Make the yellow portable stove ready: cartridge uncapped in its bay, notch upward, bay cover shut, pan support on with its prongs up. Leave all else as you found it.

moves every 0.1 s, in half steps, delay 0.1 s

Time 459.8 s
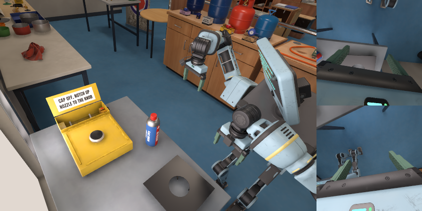C542 R556637452501600500446500584110e600597512 L582659358501600500555500416110e631617300

hold
R500494500 L500494500e496508499
R502482501e490496507 L500482500e492508501
R502468501e484488511 L502466501e490500503
R500456500499500502500e488474506 L502454501499500502500e494490505
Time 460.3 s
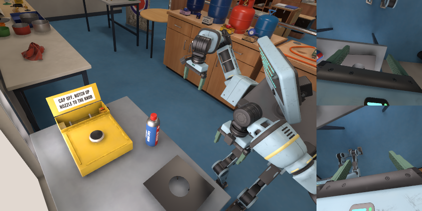C542 R556633452500600500446500584110e598596513 L583655358500600500555500416110e629618300

R500446500e493466502 L500446500e494482508
R501452498e494464501 L500452500e497478508
R500460500e494464501 L500460500e498476506
R500460500e494464501 L500460500e499474504
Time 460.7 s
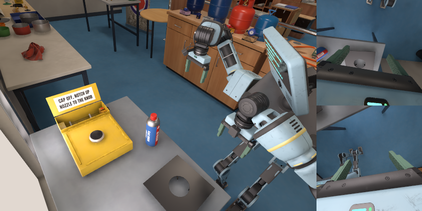C542 R556622452500600500446500584110e597588514 L583644358500600500555500416110e629613301

R500458500e496462499 L500458500e498472506
R500460500e496462499 L500462500e499474504
R498464499e494464501 L498466499e499476504
R498476499501500498500e490470503 L498476499501500498500e500482503
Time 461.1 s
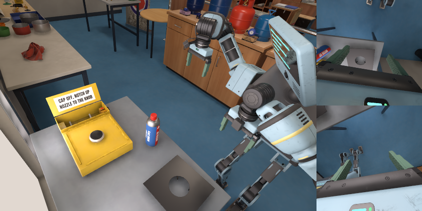C542 R556613452500600500446500584110e596580514 L583636358500600500555500416110e628607303

R498490499e492486501 Le498498503
R498500499
hold
hold
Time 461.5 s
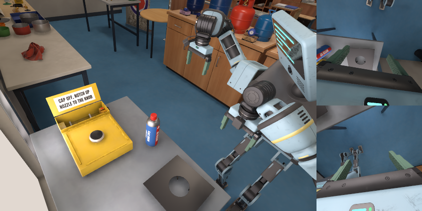C542 R556612452501600501446500584110e595578514 L582635358501600500555500416110e628607303

L500498500
hold
B501498501
B502495502
B504491503
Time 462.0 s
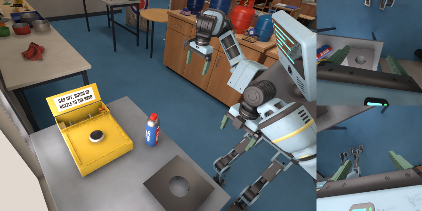C542 R555612452500600501445500584110e594578514 L582634358500600500555500417110e628607303

B505488504
B507484506
B508481507
B510478508
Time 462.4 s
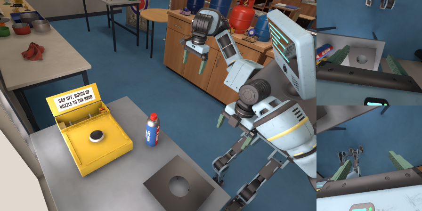C542 R549612453500600501444500583110e586578517 L578634360500600500556500417110e623607306

B511475509
B512472510
B513469511
R499500502 B514467512
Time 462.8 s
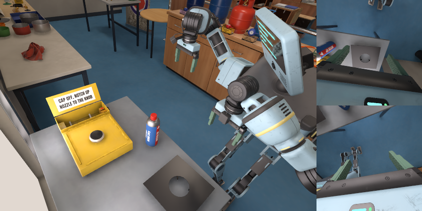C542 R536612457500600501441500581110e572578522 L567634365500600500559500419110e615607312

B515466513
B516465513
B516463513
B516462514
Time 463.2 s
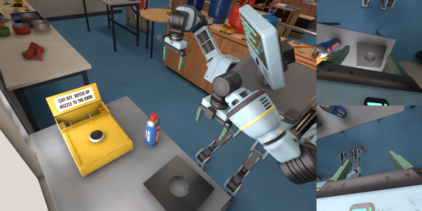C542 R520612461500600501438500579110e553578527 L555634369500600500562500422110e605607319

B516462514
B517463513
B517463513
B516463514
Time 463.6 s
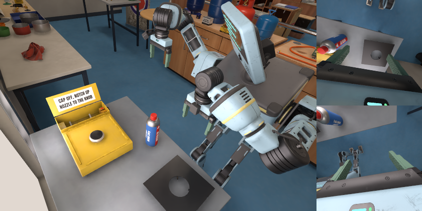C542 R502612464500600501435500576110e533578531 L541634374500600500565500424110e594607326

B515464514
B515466512
B514468511
B513470511
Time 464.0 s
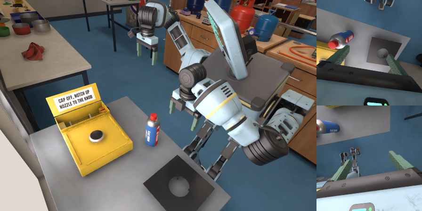C542 R488612466500600501432500574110e515578535 L530634378500600500568500427110e583607332

B512472511
B511475509
B510477508
B509480507
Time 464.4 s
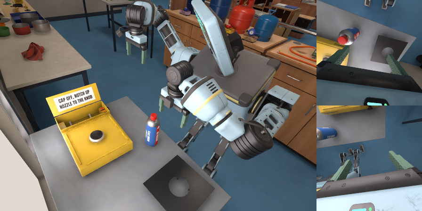C542 R476612468500600501430500572110e501578537 L520634381500600500570500429110e575607336

B507484506
B505488505
B504491503
B502495502
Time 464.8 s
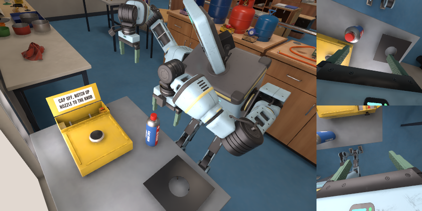C542 R469612468501600501429500570110e493578538 L515634382501600500571500430110e571607338

hold
hold
R501500496497498500482 L501500506503496500486
R496502489496494499500 L495502514507490498500e499488504
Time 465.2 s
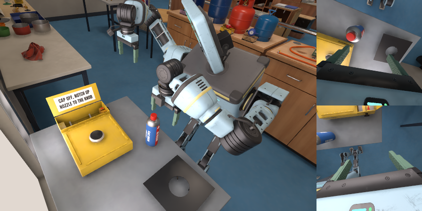C542 R468612468500600500428500570108e493578538 L515634382501600501572500431103e571607338

R493504480493490500500 L486506525513480493500e498480509
R490504470489486501500 L482508537520472490500e497472513
R488506463484480501500 L479516547524464488500e492476517
R489506459483478499500 L477520550527458485500e485496516
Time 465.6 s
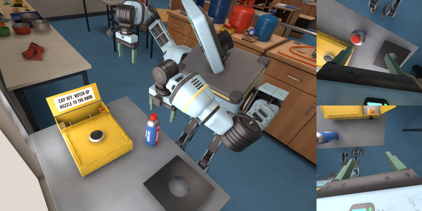C542 R466613462501600492421506561092e490579536 L511637390506599515585503447096e570602341

R488506460484480501500 L478528546525462487500e483520509
R488504466486482502500 L482532537520470487500e485526506
R494502475489488501500 L489528524514480491500
R497502488493494500500 L493520515509490494500
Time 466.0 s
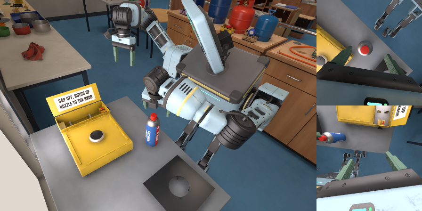C542 R464614454502598482414511550092e486581534 L507643398510594532595501469096e566607343

R499500494 L497512508504496498500
hold
R500500500
hold
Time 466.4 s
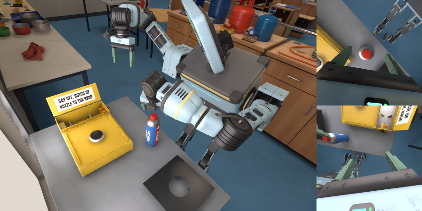C542 R464614454503598480413512549092e486582534 L506644399510594533596500471096e566608343

hold
L498508499
L497520500
L496536499
L493550500
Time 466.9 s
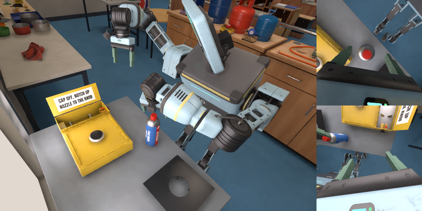C542 R464614454503598481413512549092e486582534 L506649399510594533596500471096e566610343

L494560501500498500500
L497562500
L498558499
L498548499
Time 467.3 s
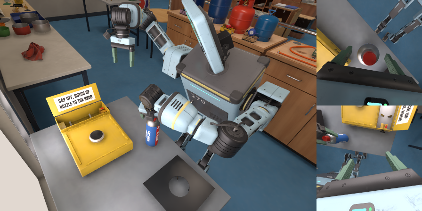C542 R464614454503598481413512549092e486582534 L505662399510594534596500471096e565618342

L500532500
L500518500500500500460
L500508500500500500460
L500504500500500500460
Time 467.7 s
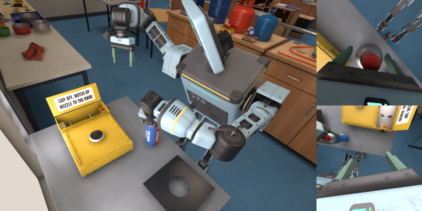C542 R464614454503598481413512549092e486582534 L505667399510594534596500471079e565620341

L500502500500500500460
L500500500500500500460
L500500500500500500490
L500500500500500500490
L500500500500500500490
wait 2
R499500494499496502500 L500490500
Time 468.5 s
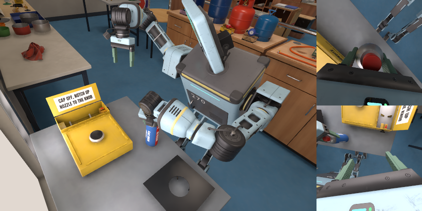C542 R464614454503598481413512549092e486582534 L505667399510594534596500471066e565620341

R497502488496494502500 L500476500
R493504480492490501500 L500446500
R490508470488486503500 L498420499499498502500
R486510459484480505500 L489414494496488502500
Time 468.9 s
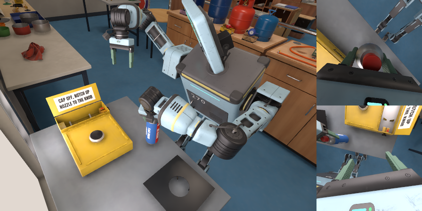C542 R462615449503597475410513541092e484583533 L505656399510594533596500472066e565615342

R484512448478474506500 L480422487494474505500e503444510
R482512441474472508500 L467444480490458507500e508450506
R482512438474472511500 L458464473488444509500e513456503
R480512437473470512500 L453476469490436510500
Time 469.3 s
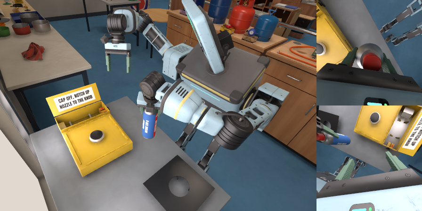C542 R459618437504591459403513519092e479586530 L498644395496596527600503502066e567604344

R480512437472472514500 L453478466490434513500
R479512439472472514500 L453478466493434515500
R479512439473472515500 L454478468498434516500
R480512437472474517500 L454478468501434518500
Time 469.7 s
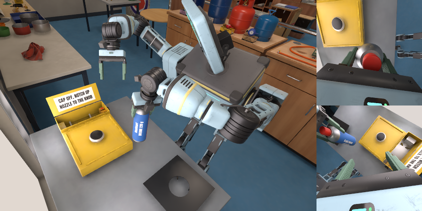C542 R454620423506582442400504495092e474590526 L488640388475596515586514549066e569598344

R482512438471476518500 L453478466504436521500
R481512440473478519500 L451476468507436523500
R481510440471478521500 L453476466509436524500
R482510438471478521500 L454474468511438526500
